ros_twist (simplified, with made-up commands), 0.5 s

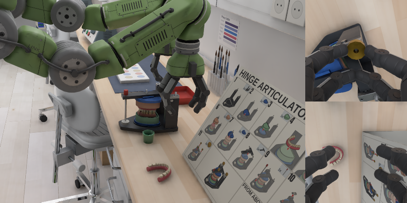R 474 -155 1015, 0 0 -100, 100 0 0, 53, tips 19 -34 147, 18 34 147, -18 34 146, -18 -34 146. L 512 92 996, -1 0 -100, 92 -38 -1, 18, tips 18 17 146, 18 -18 146, -18 -6 142, -18 6 142. Base. Camera 150 -924 1396, 27 87 -41, 96 -28 4

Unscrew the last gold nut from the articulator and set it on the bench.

right_twist: {linear: {x: 0.000, y: 0.000, z: 0.000}, angular: {x: 0.00, y: 0.00, z: 0.00}}
right_gripper: {position: 0.053}
right_thumb: {thumb_x: 0.000, thumb_y: 0.000, thumb_z: 0.000}
right_index: {index_x: 0.000, index_y: 0.000, index_z: 0.000}
right_middle: {middle_x: 0.000, middle_y: 0.000, middle_z: 0.000}
right_ring: {ring_x: 0.000, ring_y: 0.000, ring_z: 0.000}
left_twist: {linear: {x: 0.035, y: 0.009, z: 0.001}, angular: {x: 0.01, y: -0.01, z: 2.14}}
left_gripper: {position: 0.004}
left_thumb: {thumb_x: 0.000, thumb_y: 0.000, thumb_z: 0.000}
left_index: {index_x: 0.000, index_y: 0.000, index_z: 0.000}
left_middle: {middle_x: 0.000, middle_y: 0.000, middle_z: 0.000}
left_ring: {ring_x: 0.000, ring_y: 0.000, ring_z: 0.000}
cmd_vel: {linear: {x: 0.000, y: 0.000}, angular: {z: 0.000}}
